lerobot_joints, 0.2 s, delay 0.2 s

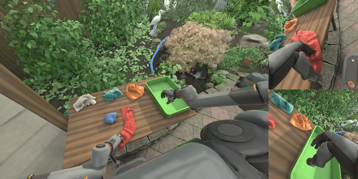R joints 45 108 -97 123 0 -18 100, 440 -399 174, 0 0 -100, 100 0 0, 45, tips 16 16 124, 26 77 125, 6 78 125, -15 78 121. L joints 31 52 -99 122 -7 -53 70, 286 41 27, -9 10 -99, -74 65 14, 77, tips 16 0 123, 28 -94 125, 6 -93 124, -17 -93 121. Torso joints 771. Base. Camera 125 -27 746, 64 -23 -73, -33 -94 0
{"right_j1.pos": 45.1, "right_j2.pos": 108.2, "right_j3.pos": -97.0, "right_j4.pos": 123.0, "right_j5.pos": 0.3, "right_j6.pos": -18.2, "right_j7.pos": 100.0, "right_grip.pos": 47, "right_thumb_x.pos": 16.4, "right_thumb_y.pos": 16.3, "right_thumb_z.pos": 123.7, "right_index_x.pos": 26.3, "right_index_y.pos": 77.4, "right_index_z.pos": 124.7, "right_middle_x.pos": 5.6, "right_middle_y.pos": 77.8, "right_middle_z.pos": 125.0, "right_ring_x.pos": -15.3, "right_ring_y.pos": 77.8, "right_ring_z.pos": 121.0, "left_j1.pos": 30.5, "left_j2.pos": 52.0, "left_j3.pos": -99.4, "left_j4.pos": 121.6, "left_j5.pos": -7.1, "left_j6.pos": -53.1, "left_j7.pos": 70.1, "left_grip.pos": 80, "left_thumb_x.pos": 16.2, "left_thumb_y.pos": -0.1, "left_thumb_z.pos": 123.3, "left_index_x.pos": 27.9, "left_index_y.pos": -93.7, "left_index_z.pos": 124.6, "left_middle_x.pos": 5.6, "left_middle_y.pos": -93.5, "left_middle_z.pos": 124.4, "left_ring_x.pos": -16.8, "left_ring_y.pos": -93.4, "left_ring_z.pos": 120.8, "t1.pos": 771.4, "forward.pos": 0.0, "left.pos": 0.0, "turn_left.pos": 0.0}

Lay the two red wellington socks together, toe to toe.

{"right_j1.pos": 45.1, "right_j2.pos": 108.2, "right_j3.pos": -97.0, "right_j4.pos": 123.0, "right_j5.pos": 0.4, "right_j6.pos": -18.2, "right_j7.pos": 99.9, "right_grip.pos": 47, "right_thumb_x.pos": 16.6, "right_thumb_y.pos": 16.6, "right_thumb_z.pos": 123.7, "right_index_x.pos": 26.2, "right_index_y.pos": 77.2, "right_index_z.pos": 124.7, "right_middle_x.pos": 5.6, "right_middle_y.pos": 77.9, "right_middle_z.pos": 124.9, "right_ring_x.pos": -15.2, "right_ring_y.pos": 77.3, "right_ring_z.pos": 121.0, "left_j1.pos": 24.1, "left_j2.pos": 54.1, "left_j3.pos": -97.8, "left_j4.pos": 119.2, "left_j5.pos": -20.8, "left_j6.pos": -47.9, "left_j7.pos": 76.1, "left_grip.pos": 81, "left_thumb_x.pos": 17.2, "left_thumb_y.pos": 0.9, "left_thumb_z.pos": 123.3, "left_index_x.pos": 27.6, "left_index_y.pos": -93.0, "left_index_z.pos": 124.7, "left_middle_x.pos": 5.6, "left_middle_y.pos": -94.5, "left_middle_z.pos": 124.4, "left_ring_x.pos": -16.7, "left_ring_y.pos": -93.6, "left_ring_z.pos": 120.8, "t1.pos": 771.2, "forward.pos": 0.0, "left.pos": 0.0, "turn_left.pos": 0.0}
